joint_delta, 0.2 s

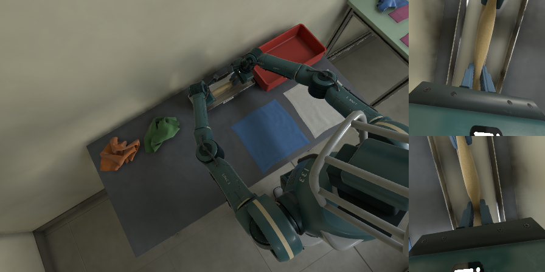R joints 74 7 -85 30 -85 59 -74, 663 -69 45, 20 35 -91, 98 1 22, 15. L joints 72 6 -79 30 -92 61 -73, 662 69 41, 20 -34 -92, -98 -1 -21, 16. Torso joints 463. Base. Camera 149 299 1133, 30 -8 -95, -51 -85 -9

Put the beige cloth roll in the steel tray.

R496456512409514504447492 L503459509415512499448492 B500500500
